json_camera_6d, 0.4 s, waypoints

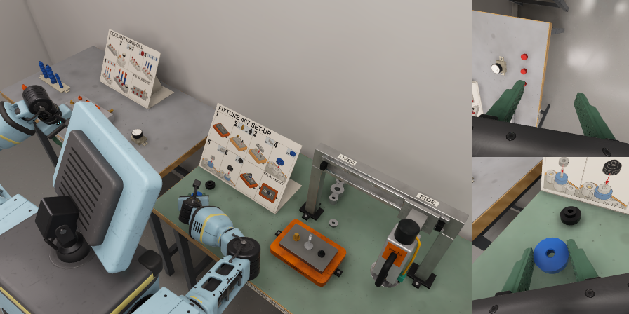R -156 156 1528, 0 -16 99, 100 -4 -1, 47. L -582 -71 1357, 12 50 86, -68 67 -29, 72. Base. Camera 1248, -3 -70 -71
{"right": {"position": [-0.156, 0.156, 1.528], "rotation": [-0.036, -0.986, -0.161, 0.999, -0.035, -0.009], "gripper": 0.047}, "left": {"position": [-0.582, -0.071, 1.357], "rotation": [0.724, 0.548, -0.420, -0.680, 0.673, -0.293], "gripper": 0.072}, "base": [0.000, 0.000, 0.000]}

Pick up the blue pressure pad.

{"right": {"position": [-0.182, 0.217, 1.382], "rotation": [-0.139, -0.977, -0.164, 0.981, -0.158, 0.111], "gripper": 0.037}, "left": {"position": [-0.581, -0.070, 1.357], "rotation": [0.724, 0.548, -0.419, -0.680, 0.672, -0.294], "gripper": 0.072}, "base": [0.000, 0.000, 0.000]}
